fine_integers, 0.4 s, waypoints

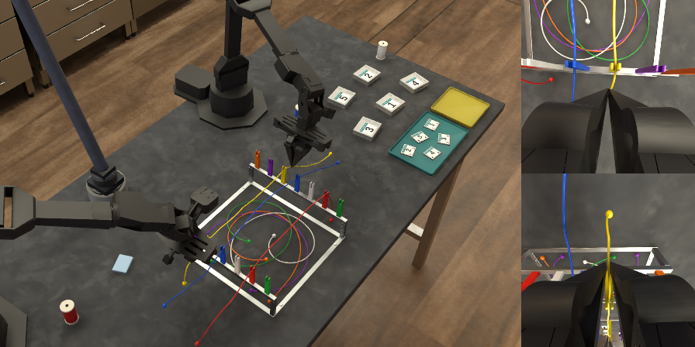R 356 -84 110, 4 33 -94, -100 5 -2, 4. L 392 271 121, -1 -24 -97, -99 10 -1, 0. Camera 893 -696 1231, -36 58 -73, 84 55 3
35563,-8424,10958,-19755,20684,3175,429,39238,27101,12149,19815,-21950,2571,24

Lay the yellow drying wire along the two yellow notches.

36075,-8516,11162,-19537,20770,3208,2734,39582,27249,12274,20032,-21510,2826,2724
